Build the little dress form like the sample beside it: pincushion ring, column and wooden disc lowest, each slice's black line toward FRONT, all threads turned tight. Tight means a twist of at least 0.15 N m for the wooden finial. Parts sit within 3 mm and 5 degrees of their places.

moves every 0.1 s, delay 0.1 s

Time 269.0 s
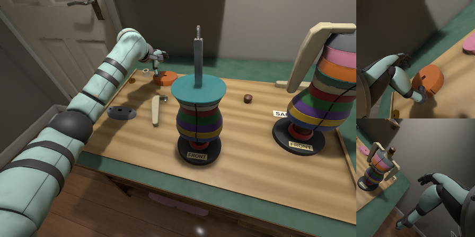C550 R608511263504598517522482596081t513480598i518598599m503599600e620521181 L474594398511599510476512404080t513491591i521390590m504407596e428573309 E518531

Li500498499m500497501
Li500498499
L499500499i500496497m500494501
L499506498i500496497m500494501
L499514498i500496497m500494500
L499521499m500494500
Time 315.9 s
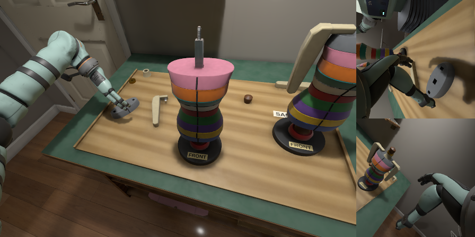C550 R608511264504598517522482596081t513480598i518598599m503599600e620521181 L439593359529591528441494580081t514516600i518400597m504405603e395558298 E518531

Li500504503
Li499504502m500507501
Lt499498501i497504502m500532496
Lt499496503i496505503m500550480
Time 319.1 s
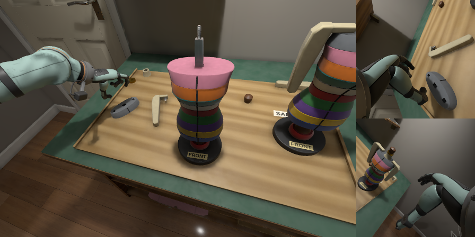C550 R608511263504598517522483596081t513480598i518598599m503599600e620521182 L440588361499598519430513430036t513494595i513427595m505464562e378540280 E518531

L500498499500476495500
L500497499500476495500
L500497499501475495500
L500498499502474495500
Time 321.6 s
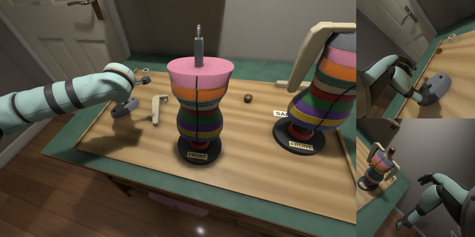C550 R608511263504598517522482596081t513480598i518598599m503599600e620521182 L440592361487595528563530428035t513494595i517431599m504463567e393554297 E518531

Li500504502m500497506
Li500504502m500496506
Lm500496506
Li500500502m500496506
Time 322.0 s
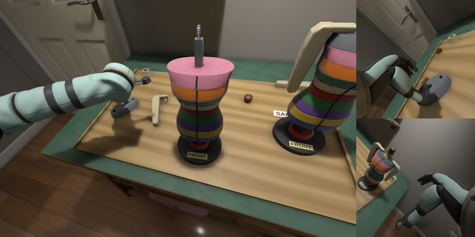C550 R608511263504598517522482596081t513480598i518598599m503599600e620521182 L440592361487595528563530428034t513494595i517436602m504459576e393554297 E518531

Lm500495506
Li500497501m500495505
Li500497501m500494505
Li500497501m500494505
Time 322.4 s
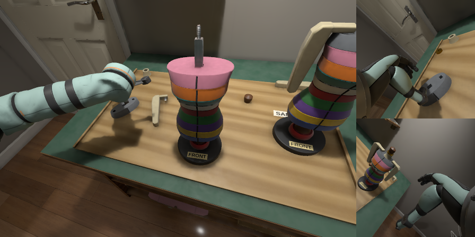C550 R608511263504598517522482596081t513480598i518598599m503599600e620521182 L440592361487595528563530428037t513494595i517435603m504454582e393554297 E518531

Li500497501m500494505
Li500497501m500493505
Li500497501m500493504
Li500497501m500493504
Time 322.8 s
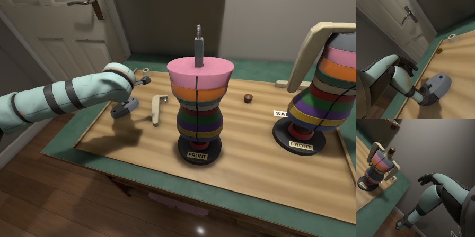C550 R608511263504598517522482596081t513480598i518598599m503599600e620521182 L440592361487595528563530428044t513494595i517431605m504445590e393554297 E518531

Li500497501m500492504
Li500497501m500492503
Li500497501m499492503
Li500496500m499494502
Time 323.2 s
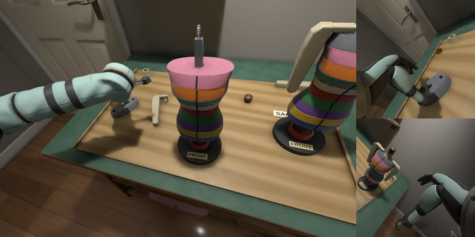C550 R608511263504598517522482596081t513480598i518598599m503599600e620521182 L440592361487595528563530428051t513494595i518426606m504436594e393554297 E518531

L499500499i500493500m500494504
L499507499500499499500i500493500m500495504
L499514499i500494500m500495504
L500520499i500496499m500495503
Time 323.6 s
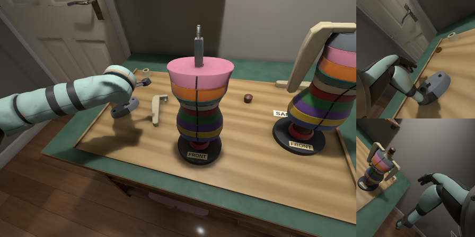C550 R608511263504598517522482596081t513480598i518598599m503599600e620521182 L439594361487595528564529429059t513494595i518418606m504428599e393555297 E518531

L500524499m500495503
L499523499m500495503
L499520499i500496499m500495503
L500514499m500494502
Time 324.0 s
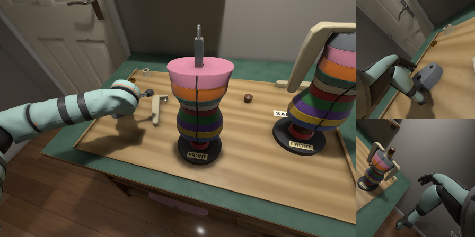C550 R608511263504598517522483596081t513480598i518598599m503599600e620521182 L439605361488595528564529429062t513494595i517418606m504422603e394560297 E518531

L500510499i500496499m500494502
L500505499i500499500
L499502499
hold
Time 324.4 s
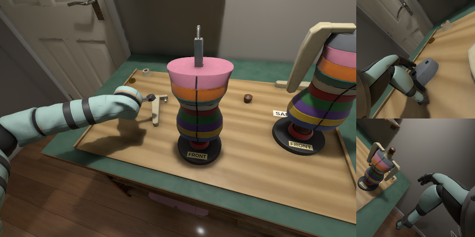C550 R608511263504598517522482596081t513480598i518598599m503599600e620521182 L440608361488595528564529429066t513493594i518414605m504415605e394563297 E518531

hold
Li501501500m500513500
Li501513503m500517500
Li502520503m499512503
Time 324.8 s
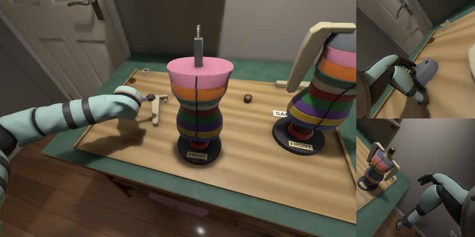C550 R608511264504598517522482596081t513480598i518598599m503599600e620521182 L439608361488595527564529429062t513493594i518416606m504422606e394563297 E518531

Li502520502m499518496
Li500520500m499518496
Li499520498m500515496
Li499520498m500512498
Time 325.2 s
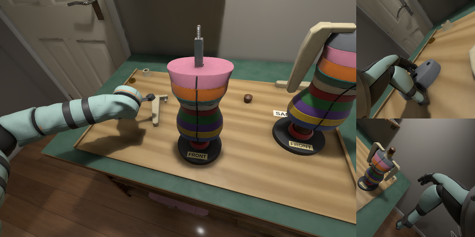C550 R608511264504598517522482596081t513480598i518598599m503599600e620521182 L439608362488595528564529429049t513495594i520433609m502434605e394563297 E518531

Li499520497m500509498
Lt499498500
Li498519497m501507499
hold
Li498518497
L500501499
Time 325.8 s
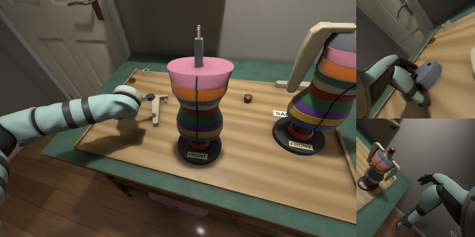C550 R608511264504598517522482596081t513480598i518598599m503599600e620521182 L439608362488595528564529429049t513497594i521435609m502435606e394563297 E518531

L500492499
L500479499
L501462499
L502452498
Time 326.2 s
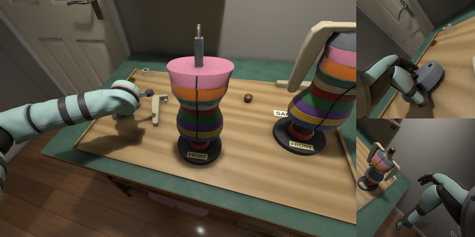C550 R608511263504598517522483596081t513480598i518598599m503599600e620521182 L439602361488595528564529429049t513499595i521438608m503437606e394561297 E518531

L506446498500503500500e502476504
L511443498500507500500
L516443497500511500500
L521444494500513501500
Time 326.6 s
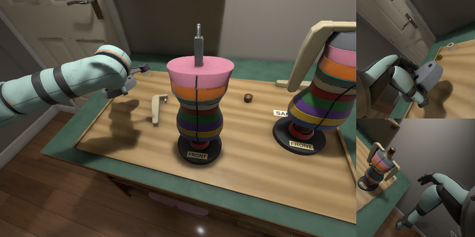C550 R608510263504598517522482596081t513480598i518598599m503599600e620521182 L443578361490595529559529424049t513499595i521438608m503437606e393550298 E518531

L526447490500514500500
L528450487500515500500
L531452483500516500500
L533454481500516500500
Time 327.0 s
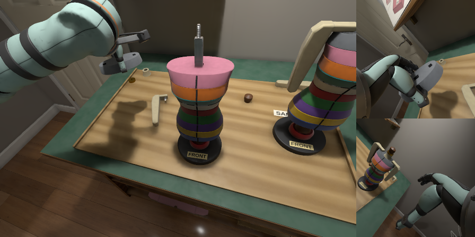C550 R608510263504598517522482596081t513480598i518598599m503599600e620521182 L453558357495595530543529414049t513499595i521438608m503437606e397542300 E518531

L533456479500515500500
L533457477500515500500
L534458474500515500500
L535460473500514499500
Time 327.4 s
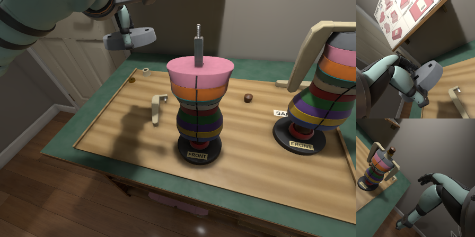C550 R608511263504598517522483596081t513480598i518598599m503599600e620521182 L470537347502595530519529406049t513499595i521438608m503437606e404533303 E518531

L535461472500514499500
L534462470500514500500e529480506
L535464468500514500500e526476502
L535467467500514499500e525473498
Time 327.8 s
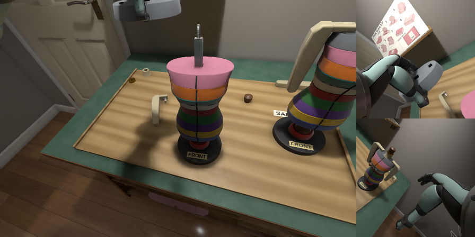C550 R608511263504598517522483596081t513480598i518598599m503599600e620521182 L484522336508595529501529404049t513499595i521438608m503437606e415522305 E518531

L535473466500514499500
L533482467500513500500
L526498473500509500500
L517512481500505499500
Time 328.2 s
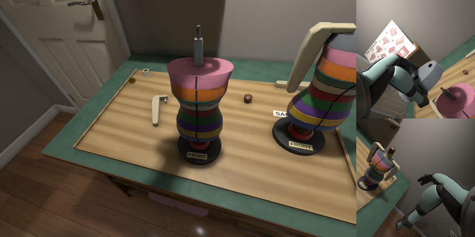C550 R608511263504598517522483596081t513480598i518598599m503599600e620521182 L502511320514595527480529407049t513499595i521438608m503437606e426512304 E518531

L507517490
L500515497e501513507
L498509499e501510505
hold
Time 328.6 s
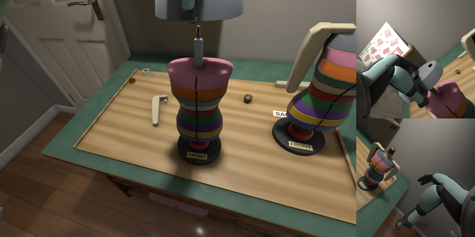C550 R608511263504598517522482596081t513480598i518598599m503599600e620521182 L505519317515595527477530407049t513499595i521438608m503437606e428513306 E518531

hold
hold
hold
hold
hold
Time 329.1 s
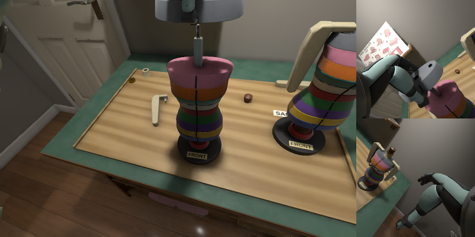C550 R608511263504598517522482596081t513480598i518598599m503599600e620521182 L505519317515595527477529407049t513499595i521438608m503437606e428513306 E518531

L498499500
hold
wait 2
L499502501499500499500
L499505504499500498500
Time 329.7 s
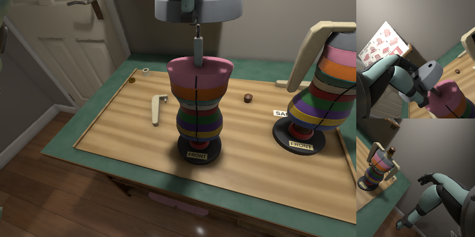C550 R608511263504598517522482596081t513480598i518598599m503599600e620521182 L505519317515595526477529407049t513499595i521438608m503437606e428513306 E518531

L499507503499500498500
L499509501
L499509499
L499507499
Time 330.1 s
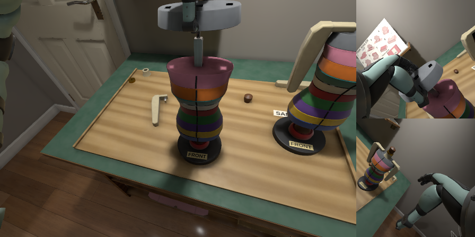C550 R608511263504598517522483596081t513480598i518598599m503599600e620521182 L505522318517595525478528407049t513499595i521438608m503437606e427517307 E518531

L499504499
hold
hold
hold
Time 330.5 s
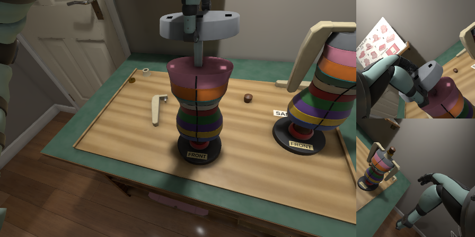C550 R608511263504598517522482596081t513480598i518598599m503599600e620521182 L505525318517595525478528407049t513499595i521438608m503437606e427518307 E518531

L499502499
L499507499501499500500
L499510499
L498511499500500500500
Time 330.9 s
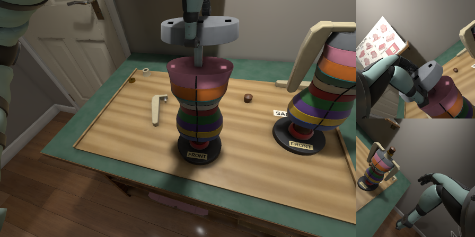C550 R608511263504598517522482596081t513480598i518598599m503599600e620521182 L505527318517595526479529407049t513499595i521438608m503437606e427519308 E518531

L498511499499500499500e499514505
L498511499499500496500
L498508500498501493500
L497505500497501490500
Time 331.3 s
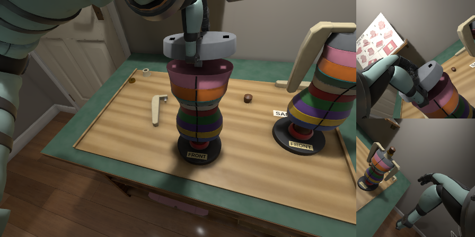C550 R608511263504598517522482596081t513480598i518598599m503599600e620521182 L505532318519595525479529407049t513499595i521438608m503437606e426523309 E518531

L497504500497501488500
L497505500497502487500
L497506499498502488500
L497508499498501490500
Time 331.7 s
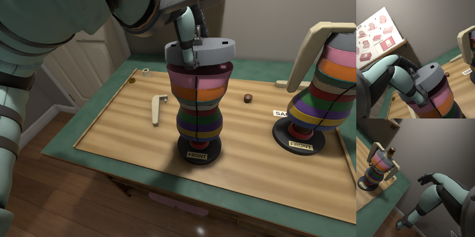C550 R608511263504598517522482596081t513480598i518598599m503599600e620521182 L505535318538590519482528406049t512499595i521438608m503437606e421532310 E518531

L498508500498500494500
L499508499499500497500
L499505499
hold
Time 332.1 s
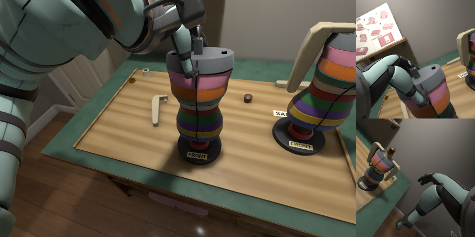C550 R608511263504598517522482596081t513480598i518598599m503599600e620521182 L505539318545587518484527405049t512499595i521439608m503437606e418539310 E518531

hold
Lt500499500i501494500m500493500
Li501490500m500483501
Li498480498m501481501
Li498482497m500481499
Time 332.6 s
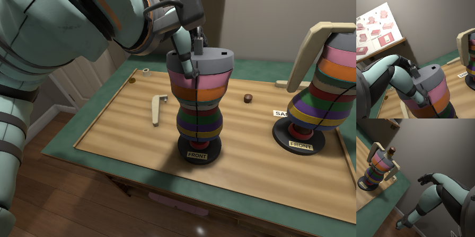C550 R608511263504598517522482596081t513480598i518598599m503599600e620521182 L505539318545588517484527405055t513499595i521434608m503430606e417539311 E518531

Lt499500500i499489498m500490498
Li501497499m500497499
Li501501500m500502500
hold
Li500503501
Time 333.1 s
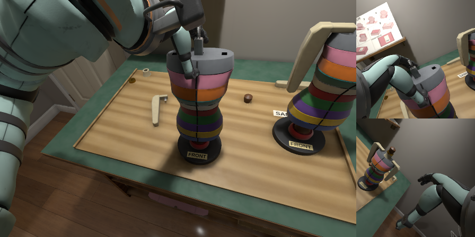C550 R608511263504598517522482596081t513480598i518598599m503599600e620521182 L505539318545588517484527405071t513499595i520417606m503413605e417539311 E518531

Li500503501
Li500502501
Li501499500
L499499499e502504501
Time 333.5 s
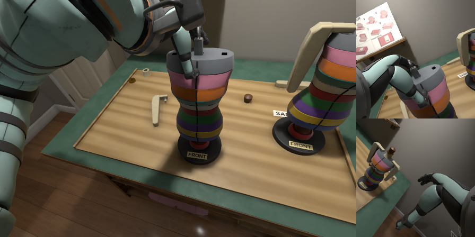C550 R608511263504598517522482596081t513480598i518598599m503599600e620521182 L505539318545587517484527405069t513499595i521420607m503415606e417539311 E518531

L496495495i500498500e500500500
L492490492
L488480491i499498499
L485471491i498496499
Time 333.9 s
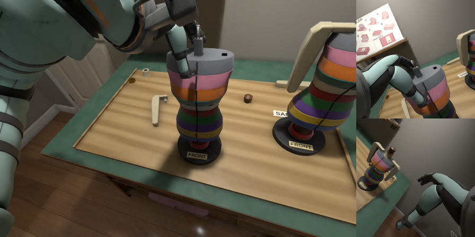C550 R608511263504598517522483596081t513480598i518598599m503599600e620521182 L503537316545588517484527405069t512499595i521420607m503415606e416538310 E518531

L486473493
L490480495i498495498
L494490498m501499499
L498496499
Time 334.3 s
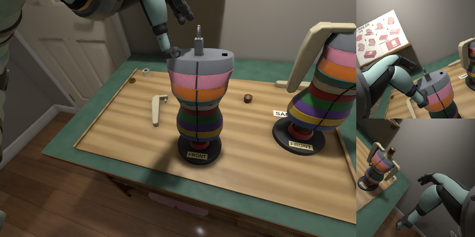C550 R608511263504598517522482596081t513480598i518598599m503599600e620521182 L498527314545587518484527405071t512499595i518417606m503415606e412530307 E518531

Li500496499
L499499499
hold
Lt500503503i500494498m500499500
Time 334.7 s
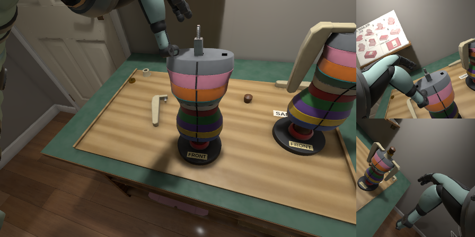C550 R608511263504598517522482596081t513480598i518598599m503599600e620521182 L498527314545587518484527405072t512499595i518414605m504414605e412529306 E518531

Lt500512505i500488494m500492497
Lt501522502i500481488m500487494
Lt501527493i500483488m500479488
Li500487490m500485491
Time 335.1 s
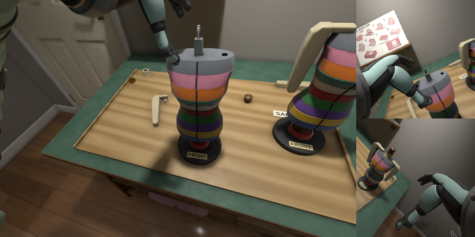C550 R608511263504598517522482596081t513480598i518598599m503599600e620521182 L498527314545587518484527405081t512511600i518403601m504407602e412530306 E518531

Lt500511492i500493494m500490494
Li500496497m500494496
hold
L497499499t500499501i500505503m500504502
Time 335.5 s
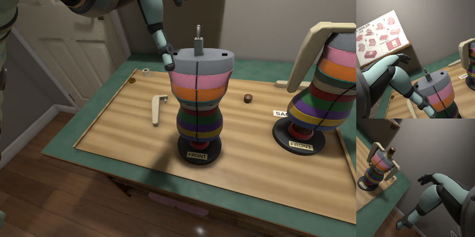C550 R608511263504598517522482596081t513480598i518598599m503599600e620521182 L498527314545587518484527405081t513530591i518390591m504391593e412530306 E518531

L489500501t500492507i500511508m500511508e493509499
L478501504t500488508i500513509m500512509e483513494
L465499511500497501500t500490507i500512508m500512508e470511486
L456497517499494503500i500512507m500512507e466508481
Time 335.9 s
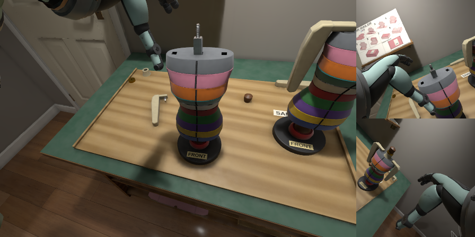C550 R608511263503598517522482596081t513480598i518598599m503599600e620521182 L491527316545588518484527405081t513522597i518401598m504400600e407532305 E518531

L452498524497492505500t500497502i500511506m500512505e469507480
L451499530497490506500t500496502i500512504m500512503e473506480
L453503534497489507500t500494503i500511502m500511501e478507483
L455507537496489507500t500492503i500510500m500512500e483507486
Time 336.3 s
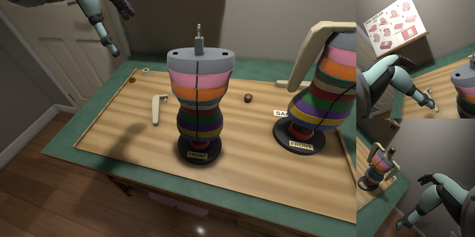C550 R608511263504598517522482596081t513480598i518598599m503599600e620521182 L473527326538591519493523403081t513517600i518413605m504413605e393535296 E518531

L457513538496489507500t500489503i500511500m500511500e489510491
L459517539496489507500t500488502i500504500m500504500e493511495
L463522540496489506500t500490501i500505500m500504500e498513500
L467527541496489506500t500488500e502518505
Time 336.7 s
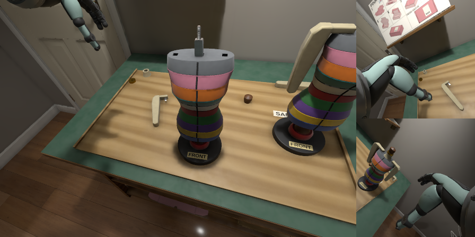C550 R608511264504598517522482596081t513480598i518598599m503599600e620521182 L452534345524595517508516402065t513503604i518426606m504426606e387539291 E518531

L471532541496489506500t500492501i500506500m500504499e505520508
L474535540496489506500t500499500i500501500m500501500e508521510
L477539538495490506500t500499500e511522512
L480541537495490506500t501487499i500507499m500504499e514523513
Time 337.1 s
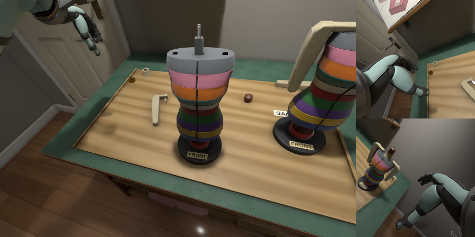C550 R608511263504598517521482596081t513480598i518598599m503599600e620521182 L440549362514598513522510403054t513495605i518430605m504429605e388546293 E518531

L484544535496490505500t500500499i500499500m499500500e517524514
L487547534496491505500t500501500m500499500
L490548531495491505500
L494546527495492504500t500501500m500499500
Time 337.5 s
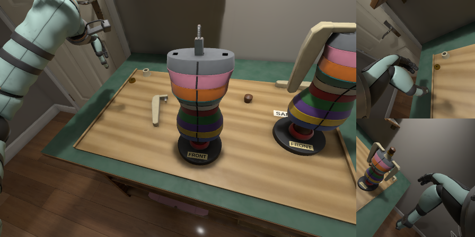C550 R608511263504598517522482596081t513480598i518598599m503599600e620521182 L432569378506600506535504406051t513493604i518430605m503429605e395556298 E518531

L497541520497493503500
L499535514498494503500
L500526508498496502500
L500518503499498501500
